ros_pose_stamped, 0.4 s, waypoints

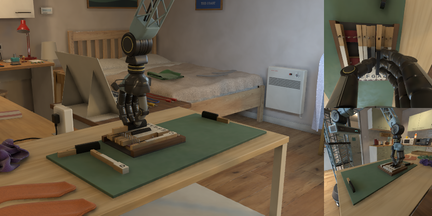R 835 54 92, 7 -2 -100, 92 -39 7, 6, tips 0 -15 176, 30 14 178, 0 14 178, -30 14 178. Camera 144 1132 473, 46 -85 -26, -88 -47 0
pose: {position: {x: 0.8350, y: 0.0545, z: 0.0923}, orientation: {x: 0.832, y: 0.553, z: 0.023, w: 0.026}}
gripper: {position: 0.0065}
thumb: {thumb_x: 0.0000, thumb_y: -0.0154, thumb_z: 0.1759}
index: {index_x: 0.0303, index_y: 0.0140, index_z: 0.1782}
middle: {middle_x: 0.0000, middle_y: 0.0144, middle_z: 0.1779}
ring: {ring_x: -0.0303, ring_y: 0.0145, ring_z: 0.1782}

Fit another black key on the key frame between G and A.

pose: {position: {x: 0.8338, y: 0.0521, z: 0.0839}, orientation: {x: 0.832, y: 0.552, z: 0.044, w: 0.013}}
gripper: {position: 0.0000}
thumb: {thumb_x: 0.0000, thumb_y: -0.0064, thumb_z: 0.1726}
index: {index_x: 0.0303, index_y: 0.0080, index_z: 0.1763}
middle: {middle_x: 0.0000, middle_y: 0.0095, middle_z: 0.1760}
ring: {ring_x: -0.0303, ring_y: 0.0094, ring_z: 0.1764}
